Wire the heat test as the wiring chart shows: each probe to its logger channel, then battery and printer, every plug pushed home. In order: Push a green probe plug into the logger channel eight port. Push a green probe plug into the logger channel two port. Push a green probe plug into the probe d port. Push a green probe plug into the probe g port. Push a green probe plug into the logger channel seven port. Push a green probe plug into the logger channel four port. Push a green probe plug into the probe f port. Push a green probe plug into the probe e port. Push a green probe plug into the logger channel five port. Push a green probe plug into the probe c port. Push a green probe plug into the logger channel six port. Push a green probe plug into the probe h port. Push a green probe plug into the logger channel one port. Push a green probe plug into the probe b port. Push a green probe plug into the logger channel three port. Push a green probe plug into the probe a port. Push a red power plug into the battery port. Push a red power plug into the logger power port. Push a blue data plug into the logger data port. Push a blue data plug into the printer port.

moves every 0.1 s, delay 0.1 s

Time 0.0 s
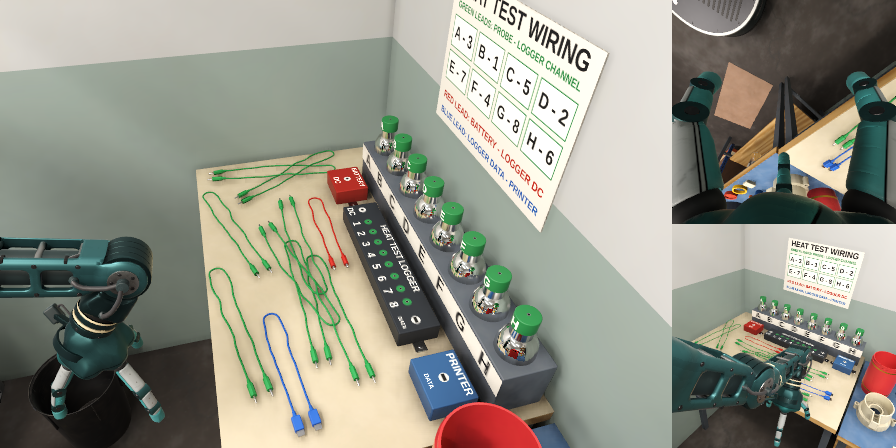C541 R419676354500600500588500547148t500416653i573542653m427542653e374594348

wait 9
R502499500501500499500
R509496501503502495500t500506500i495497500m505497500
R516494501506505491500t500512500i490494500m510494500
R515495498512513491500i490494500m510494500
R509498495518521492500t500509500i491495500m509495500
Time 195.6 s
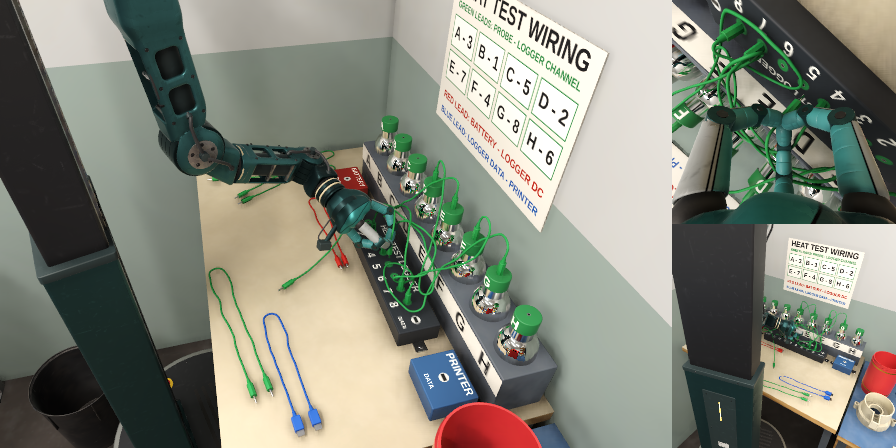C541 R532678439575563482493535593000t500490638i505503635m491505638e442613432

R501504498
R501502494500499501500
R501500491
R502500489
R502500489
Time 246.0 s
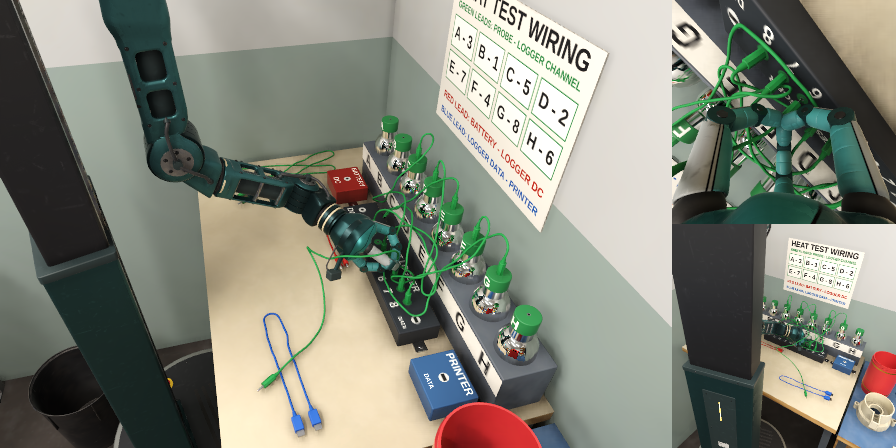C541 R534681427577563494476538590000t500490638i505503635m491505638e435614427

Rt500521481i479488477m526485471
Rt500522480i478487476m527484470
R500503500
R500506500500500503500
R499510500500500505500
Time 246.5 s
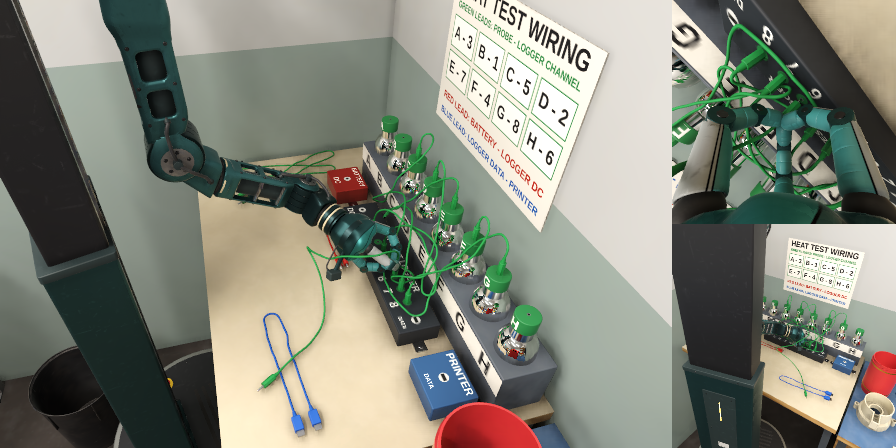C541 R534682427576564494476537590000t500490638i505503635m491505638e436614428

R499512500500500505500
R499514500500500505500
R498513500
R498510500500499503500
R498506500
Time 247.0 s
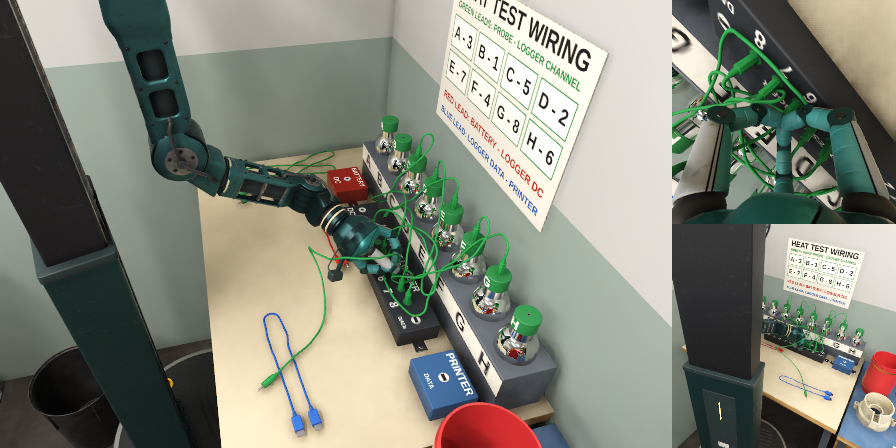C541 R535684427574567494475536590000t500490638i505503635m491505638e437614428

R498502500
R499499500
R499498500m527484469
hold
R499498500
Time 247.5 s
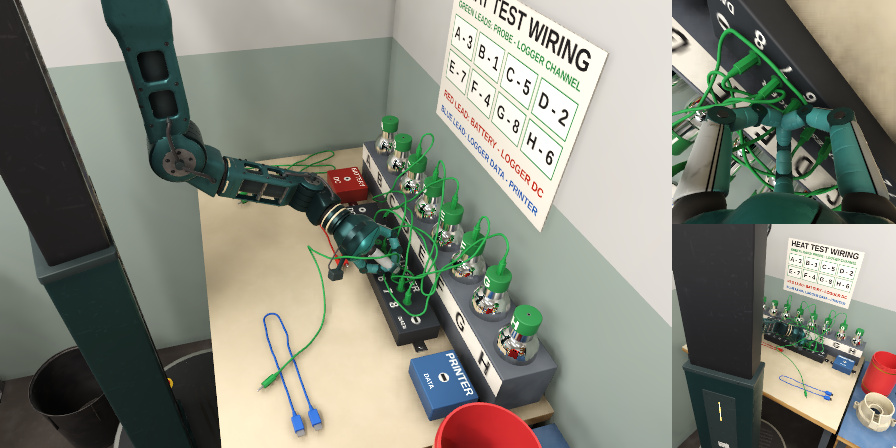C541 R534684427572569494473535590000t500490638i505503635m491505639e436614428

hold
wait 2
Rt500516485i484491483m521488478
Rt500502493i499499495m506497491
Rt500493498i510506501m494503497
Rt500491499i512507502m492504498
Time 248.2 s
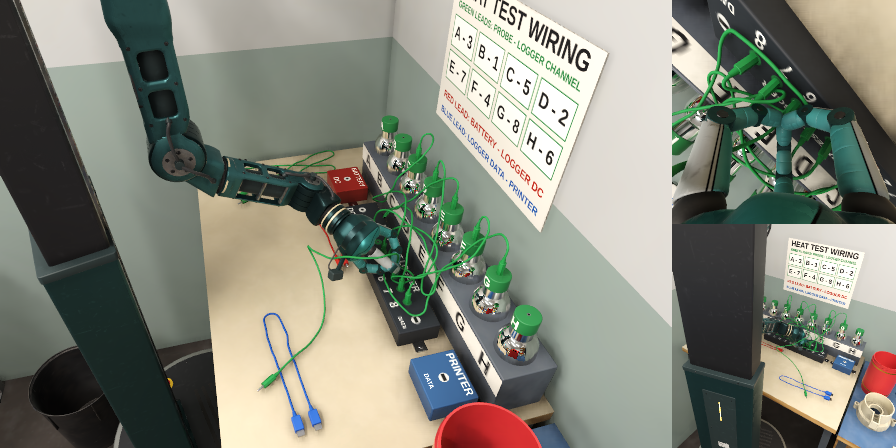C541 R534684427572569494473535590001t500490636i505503634m491505637e436614428

Rt500490501i510506503m491505500
Rt500494501m492505502
hold
Rm496502501
hold
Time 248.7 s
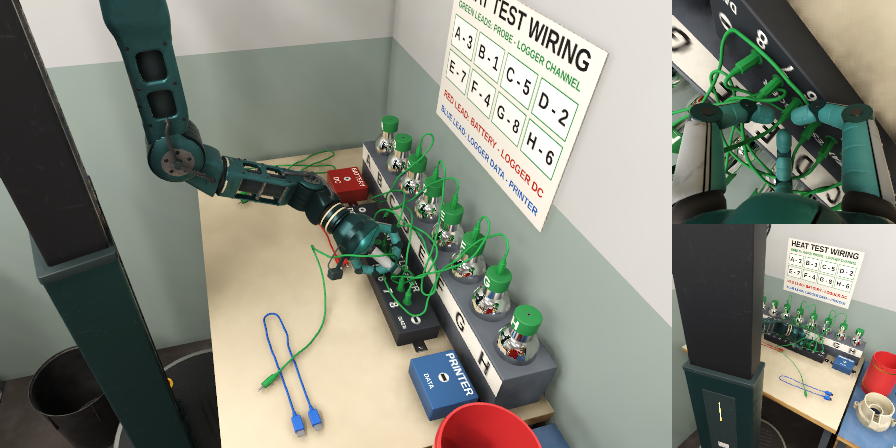C541 R534683427572569494473535590023t500480637i516509636m482510636e436614428

Rm499501501
Rt500501500m500500501
R499498500
R494492501t500502500m501499500
R488485501m502499500
R483478501
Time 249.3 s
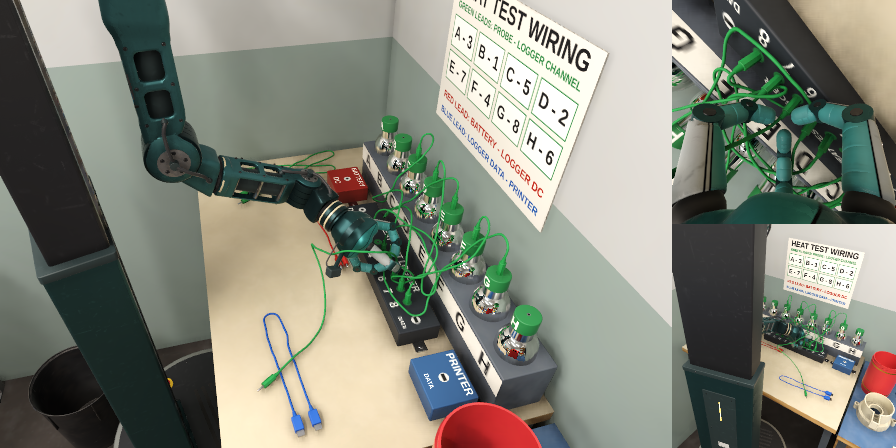C541 R532680427572569494473535590022t500481637i516509636m482510637e432613426

R480472502502502500500t500501500m502499500
R480473509510510499500
R482477515519518498500
R485481518528526497500
R486483517533532497500
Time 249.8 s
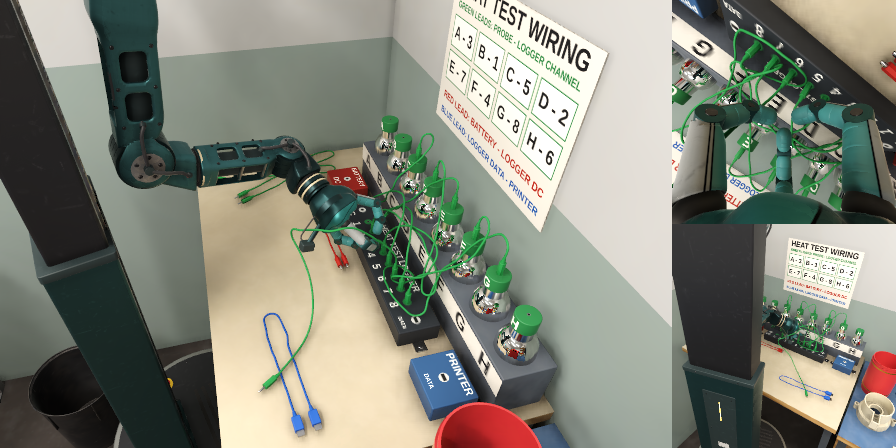C541 R521666433573568494504505600020t500482637i516509636m484509637e424612421

R488485515535534497500
R489486513535533498500
R491489510531529498500
R494492507525524498500
R498496503515514499500
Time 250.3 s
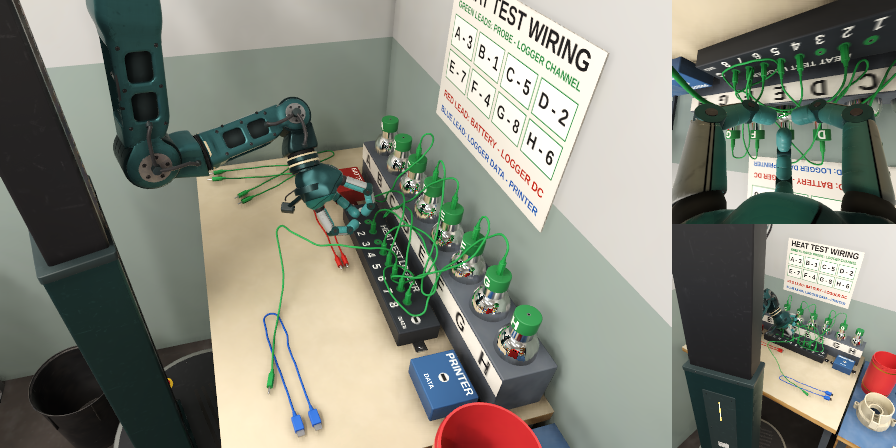C541 R516660439572569494548456576020t500482637i516509636m484509637e426613422

R500499501
hold
hold
hold
hold
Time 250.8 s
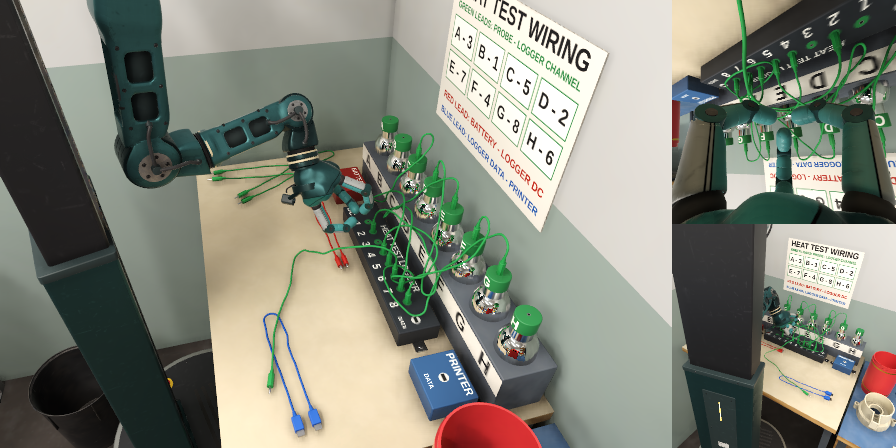C541 R516660439572569494551453572020t500482637i516509636m484509637e426613422

R496499492503506500500
R491498484507513501500
R488498478509519501500
R486499475511523501500
R485500473512526500500
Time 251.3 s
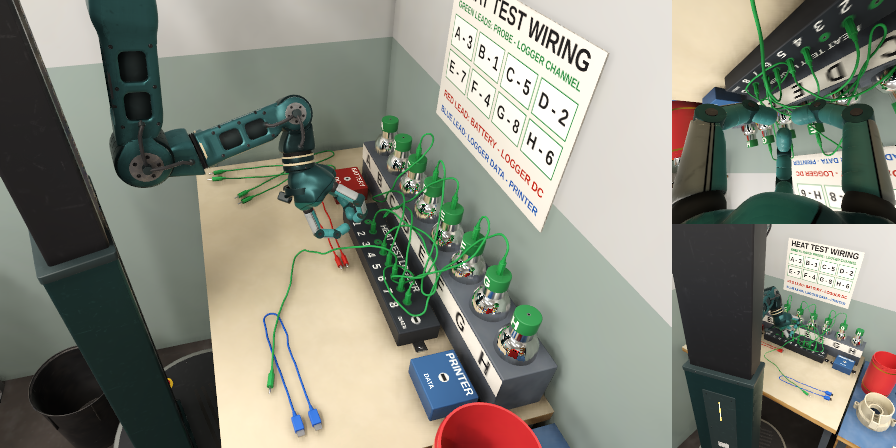C541 R511659430569571485568445549020t500482637i516509636m484509637e423612422

R484502471513528499500
R485505471513530498500
R486506472513531496500
R488508474513530495500
R489510475512530494500
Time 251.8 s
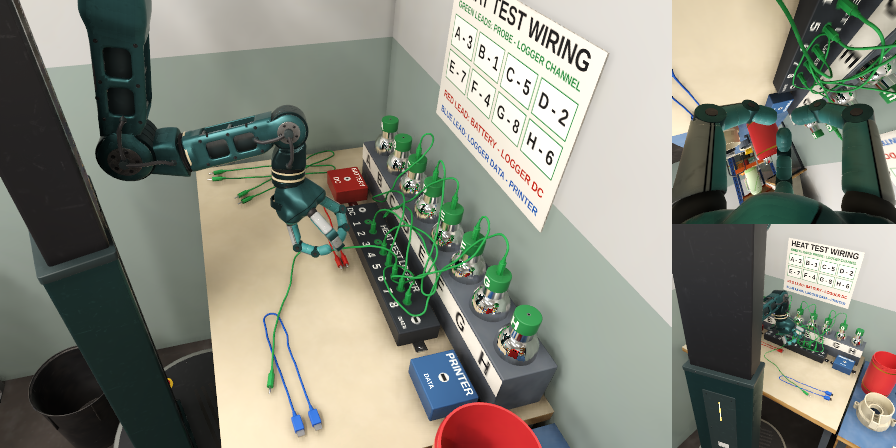C541 R503662414559574467576436493020t500482637i516509636m484509637e417611426

R489512475511531492500
R489512476511531491500
R489512478511531490500
R489512480510532490500
R488512482510532489500
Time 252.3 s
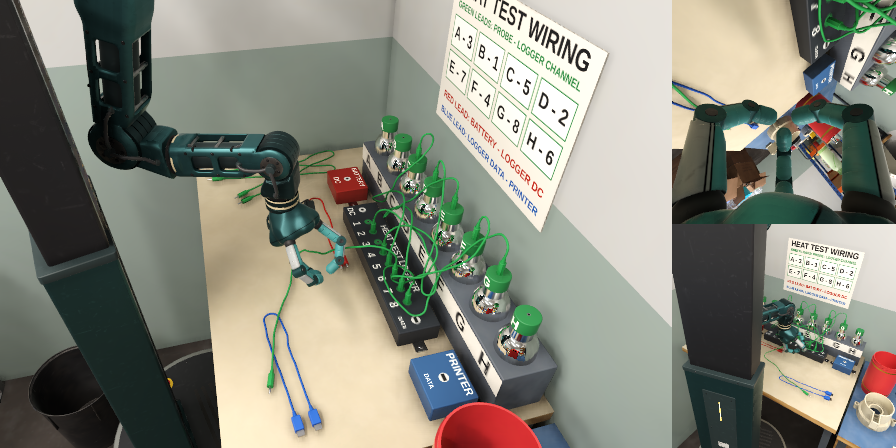C541 R497669401547574451545433441020t500482637i516509636m484509637e413610433

R487512484509531488500
R487512485509532488500
R486511485509532488500
R486511485508532488500
R486511485508532488500
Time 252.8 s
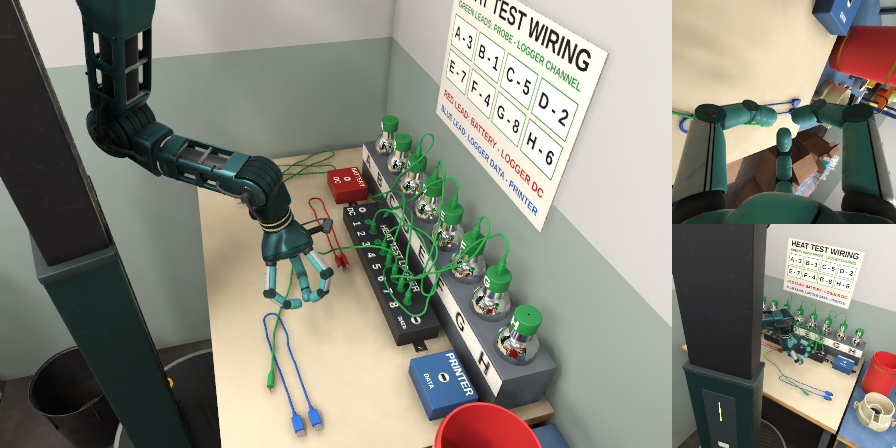C541 R489675392530575440486441420020t500482637i516509636m484509637e411609440

R485511485508532488500
R484512484507532488500
R483513484507531489500
R483514484507530489500
R485515485505527490500
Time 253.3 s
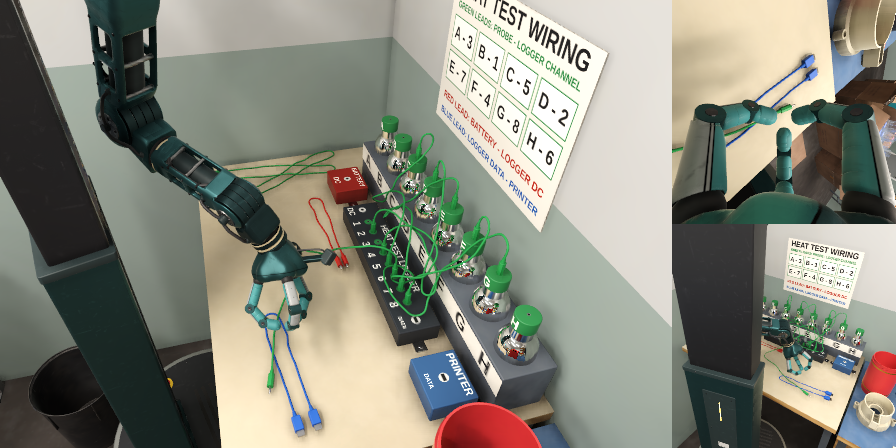C541 R480682384510579440431461438020t500482637i516509636m484509637e414608447

R487516487504523492500
R490518489503517495500
R493518491502511497500
R496511495501505498500
hold
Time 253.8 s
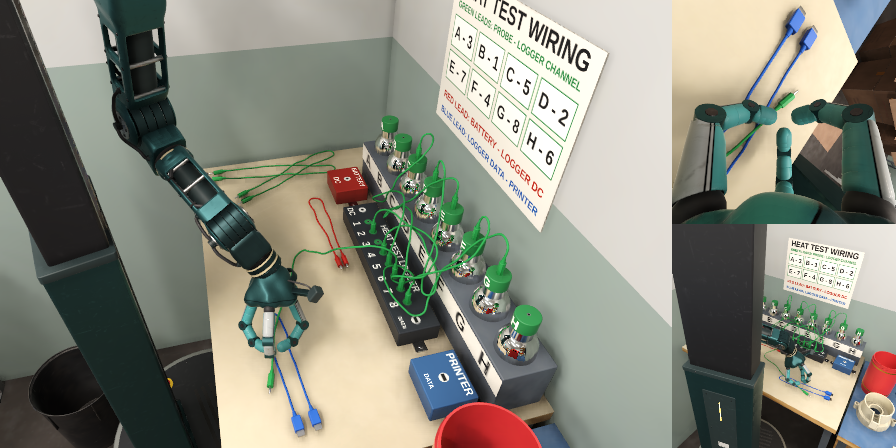C541 R475691378500582443413472459020t500482637i516509636m484509637e419609447

hold
hold
R500500500
hold
R498500496500500507500
R493499489500500520500
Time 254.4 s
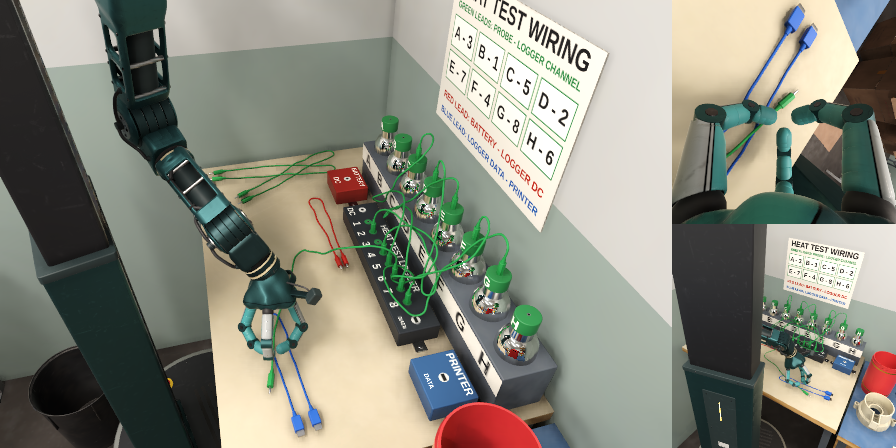C541 R474691378500582443414471458020t500482637i516509636m484509637e419610446

R490498484500501528500
R488498482500502531500
R490500485500502525500
R496503493500502513500
R498506499
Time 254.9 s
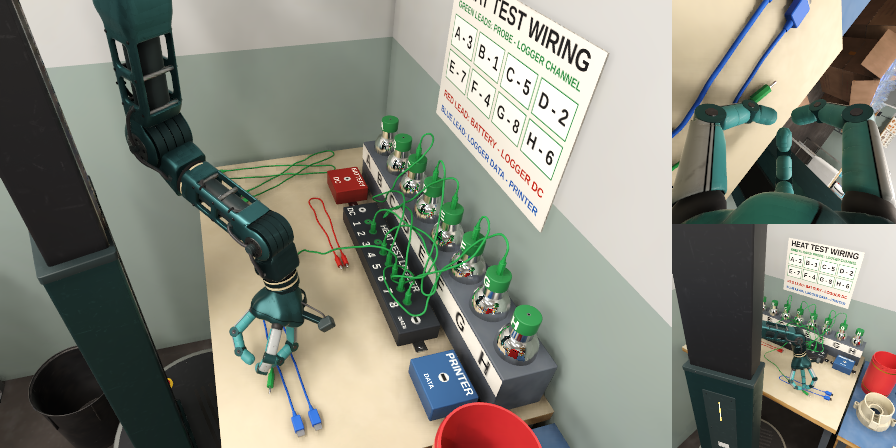C541 R469690371464573443434436460020t500482637i516509636m484509637e429613434

R499508501
R501507500
R505505500
R507504500
R508503500
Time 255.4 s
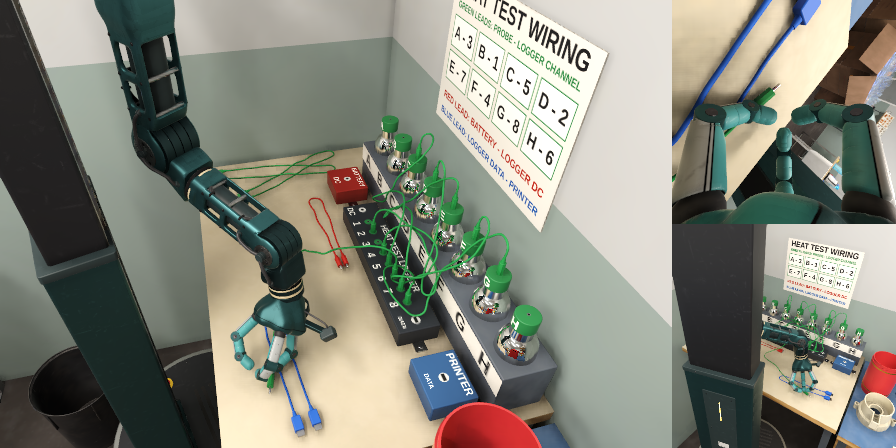C541 R470694371462573443435435460020t500482637i516509636m484509637e431613432

R507502500
R507501501t500499500
R507501502
R508501502
R506502502500500496500t500498501
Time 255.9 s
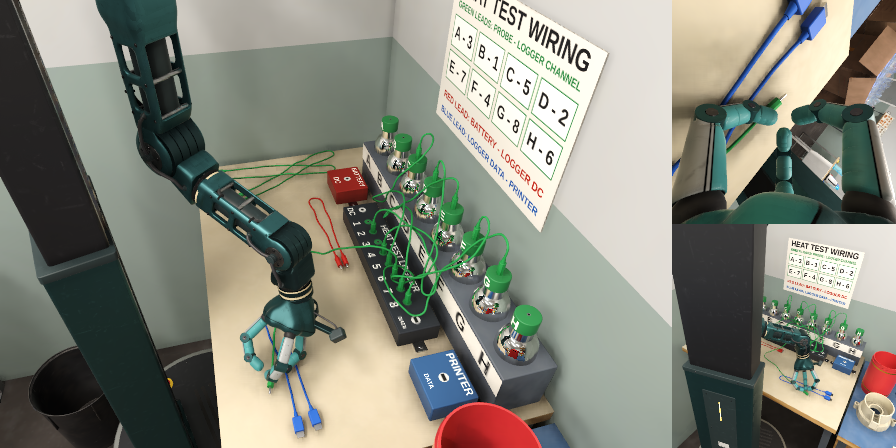C541 R473694371462573443435435460019t500483636i516509636m484509637e434614430

R502504502500499487500
R498505502500499481500
R497506502500500479500
R497506502500500479500t500497501
R497506502499500479500
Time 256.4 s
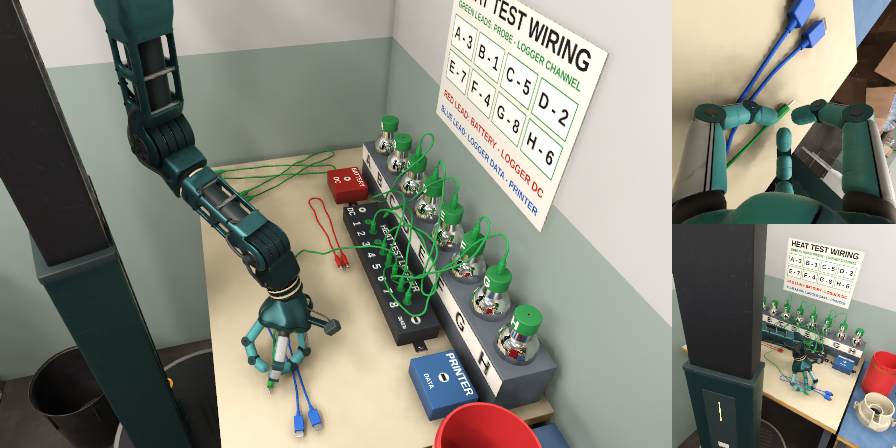C541 R475697372484581443420456460020t500483636i516509636m484509637e426612438

R498506501499500483500t500497501
R499505500499500492500t500498501
R499504500
hold
R500503500t500499502
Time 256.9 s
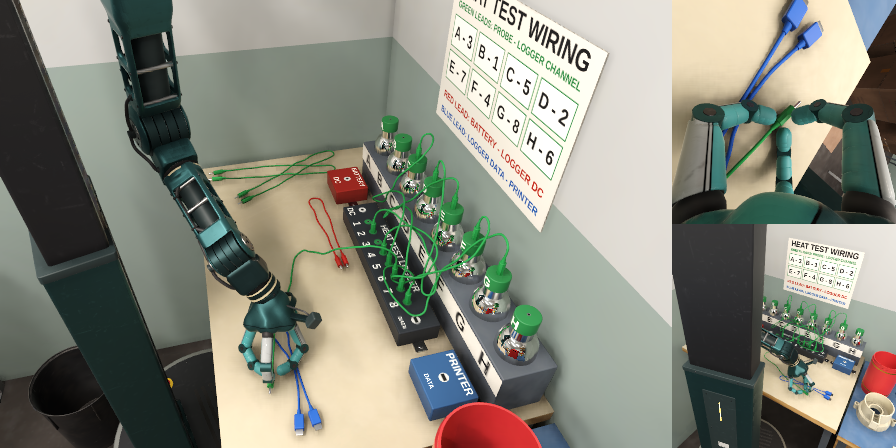C541 R475699372500582443413472460020t500481636i516509636m484509637e425611443

hold
hold
R500501500500501501500
R500500501m500500499
R500502500499501501500
R500503500
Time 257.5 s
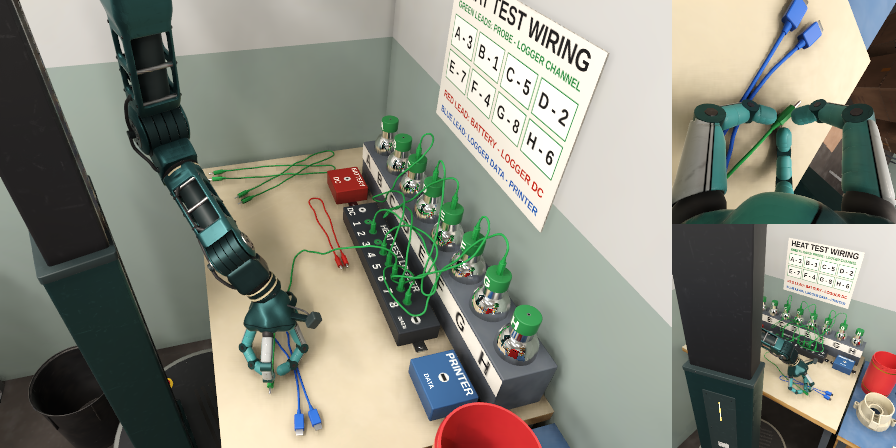C541 R475699373499582443412472461020t500482637i516509636m484509636e425611443

R500503500
Rt500498501m500500501
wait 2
Rt500505500i496498500m504498500
hold
Rt500505500i496498500m504498500
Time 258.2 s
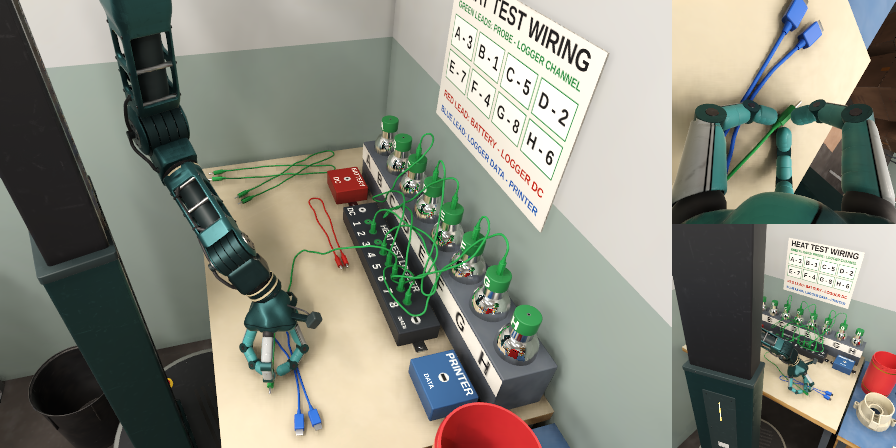C541 R475699373500582443412472461014t500485637i514508636m487508636e425612443

Rt500505500i496498500m504498500
Rt500504500i496498500m504498500
Rt500505500i496498500m504498500
Rt500500499i496498500m500500499
Rt500502498i499499499m502499498
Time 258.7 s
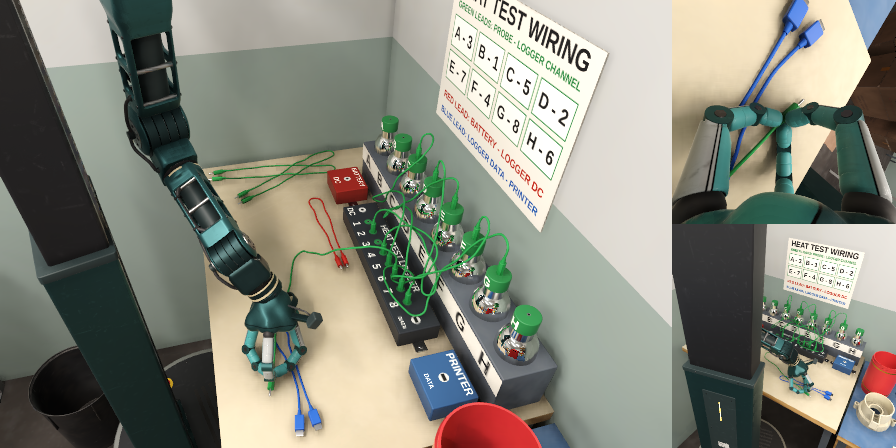C541 R475699373499582443412472461006t500489638i509505637m490506638e425612443

Rt500504497i496498497m505497496
Rt500506496i494496495m508495494
Rt500507496m509495494
hold
hold
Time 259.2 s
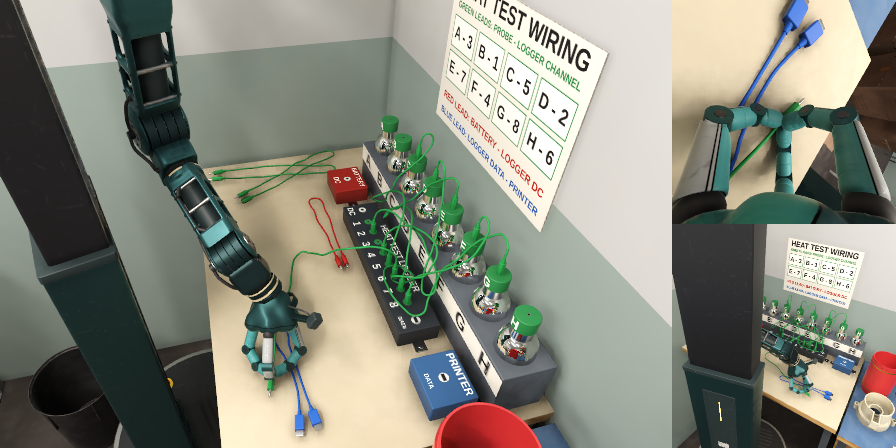C541 R475699373499582442412472461002t500490636i505503633m490505636e425612443

R499499500t500508495i495497497m510494493
R499495500t500514490i487493489m518490485
R499493500t500520483i480489480m525486474
R500491499t500517486i483490484m522487479
R500489500t500516488i486492487m520489482
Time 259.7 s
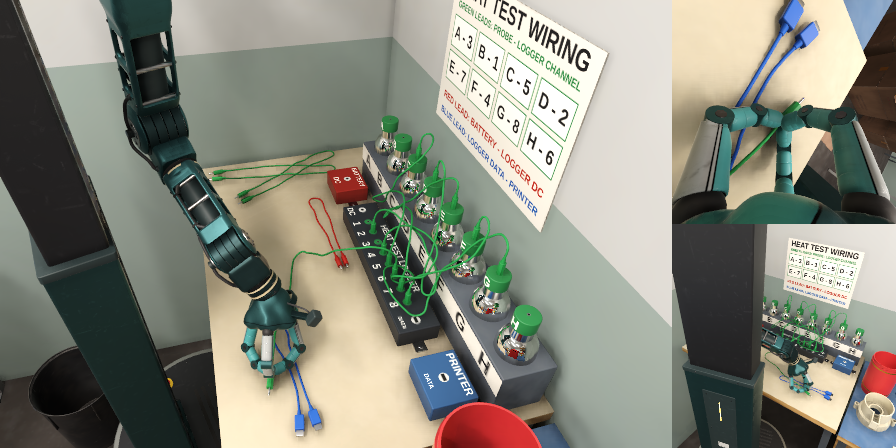C541 R475696373499582443412471461001t500490637i504503633m491505637e424611444

R500486500
R500485500
R500485500
R500491500i485492486
R500497500
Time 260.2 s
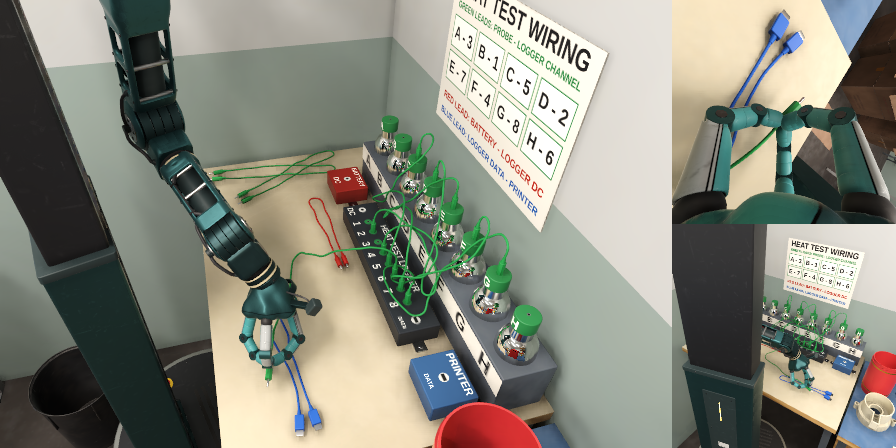C541 R475689373499582442412471461000t500490637i504503634m491505637e422610446

hold
hold
R501485499
R502470499499498500500
R504460498497494502500
R506457495494489505500t500518485i483490483m522487478
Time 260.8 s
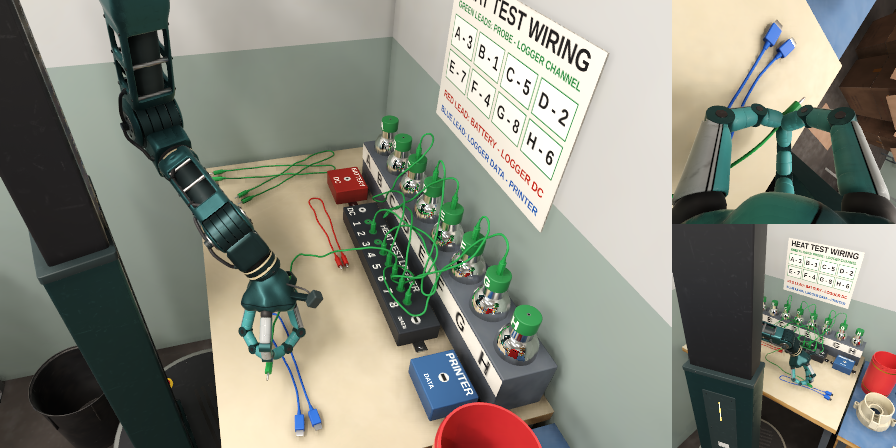C541 R475681372500581442413471459000t500490637i504503634m491505637e420609448

R511462493489483508500t500520483i481489480m524486475
R516471492485477510500t500521481i479488477m526485471
R520479492483474511500t500520483i481489480m525486474
R521484492482473511500t500517486i484491484m521488479
R523486494482472511500t500519484i482490482m523486476
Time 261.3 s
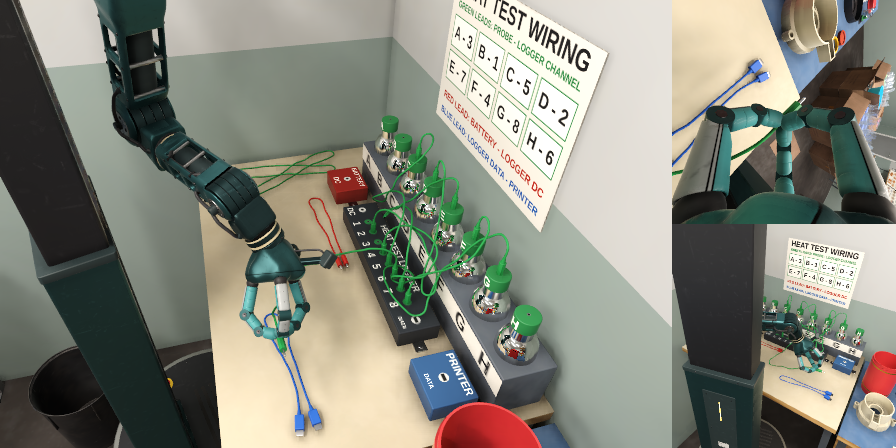C541 R483664368514565426440446441000t500490637i504503634m491505637e418609446

R524488496482472511500t500521482i480489479m525485473
R525489497482473512500t500521481i479488477m526485471
R525489497482474512500
R525489498481474512500
R524488498480474513500t500520483i480489480m525486474
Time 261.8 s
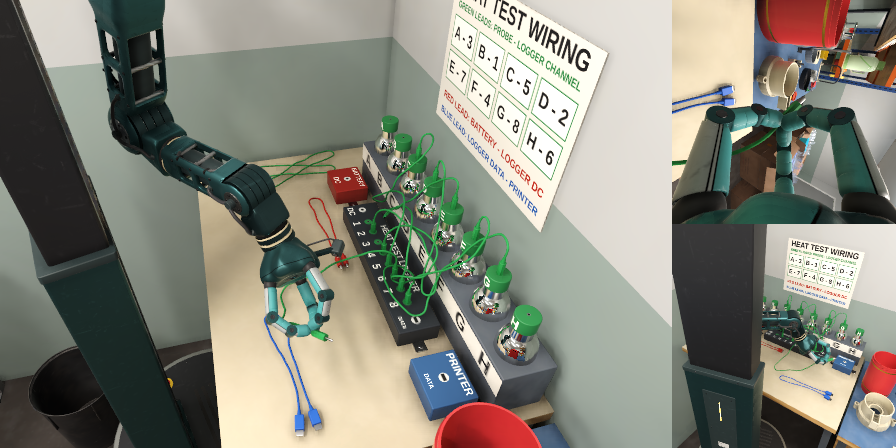C541 R497656366542544421486417446000t500490637i504503634m491505637e419611442

R524488498480474514500t500521482i480488479m525485473
R524488498480475514500t500522481i479488477m526485471
R523488498479476514500t500520483i481489480m525486474
R523488498478477515500i481489481m524486475
R523488498478477515500i481489480m525486474
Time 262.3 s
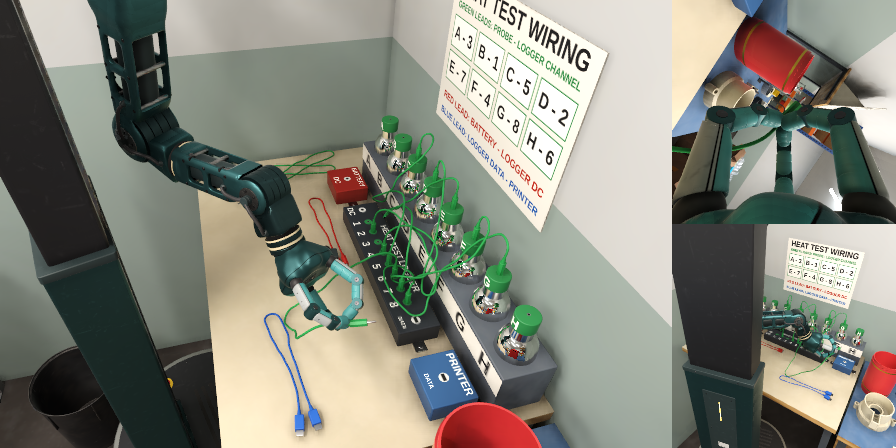C541 R512649365570529435530405490000t500490638i504503634m491505638e422612437

R524488497477478515500t500522481i479488477m526485471
R525488496477479515500
R527488497477479515500t500520483i481489480m525486474
R528488497476480514500t500522481i479488477m527485471
R530488497476480514500t500520483i481489480m525486474
